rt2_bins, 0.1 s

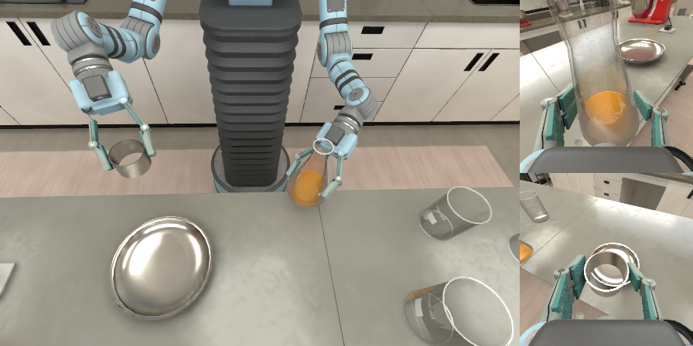R 640 -241 242, 75 33 -58, 41 -91 1, 66. L 637 125 122, 69 -58 -43, -67 -73 -10, 88. Camera 937 -15 628, -55 4 -84, 4 100 3

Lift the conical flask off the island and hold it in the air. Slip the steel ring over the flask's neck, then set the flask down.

0 127 146 137 128 128 142 158 127 111 128 128 128 116 127
